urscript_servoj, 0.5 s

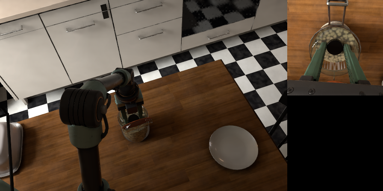R joints -18 19 118 43 156, 353 115 1039, 0 0 -100, 67 -74 0, 39. Camera -27 -192 1888, 46 31 -83, 45 -89 -8
servoj([-0.3148, 0.3320, 2.0583, 0.7487, 2.7226])
rq_move(131)

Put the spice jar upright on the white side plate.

servoj([-0.3147, 0.3384, 2.0599, 0.7406, 2.7224])
